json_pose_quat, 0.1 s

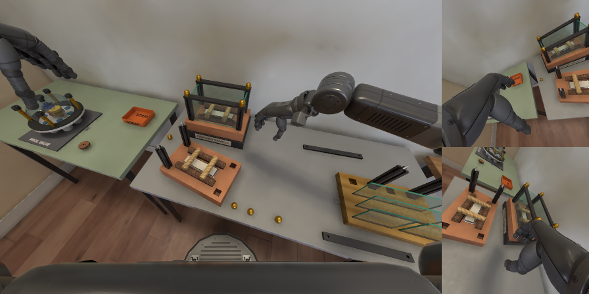R 441 -161 261, 1 3 -100, 70 71 3, 55, tips 15 12 124, 21 82 126, 4 82 125, -12 82 122, -28 84 109. L 371 358 472, 0 0 -100, -100 0 0, 96, tips 15 12 123, 21 -106 124, 4 -106 125, -13 -107 122, -28 -104 102. Base. Head 0 51. Camera 69 1 648, 62 0 -79, 0 -100 0
{"right": {"position": [0.441, -0.161, 0.261], "rotation": [0.000, 0.378, 0.926, 0.015], "gripper": 0.055, "thumb": [0.015, 0.012, 0.124], "index": [0.021, 0.082, 0.126], "middle": [0.004, 0.082, 0.125], "ring": [-0.012, 0.082, 0.122], "little": [-0.028, 0.084, 0.109]}, "left": {"position": [0.371, 0.358, 0.472], "rotation": [0.003, 0.707, -0.707, 0.001], "gripper": 0.096, "thumb": [0.015, 0.012, 0.123], "index": [0.021, -0.106, 0.124], "middle": [0.004, -0.106, 0.125], "ring": [-0.013, -0.107, 0.122], "little": [-0.028, -0.104, 0.102]}, "base": [0.000, 0.000, 0.000], "head": [-0.001, 0.898]}

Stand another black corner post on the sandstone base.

{"right": {"position": [0.422, -0.226, 0.257], "rotation": [-0.002, 0.410, 0.912, 0.009]}, "left": {"position": [0.371, 0.358, 0.473]}, "head": [0.000, 0.897]}
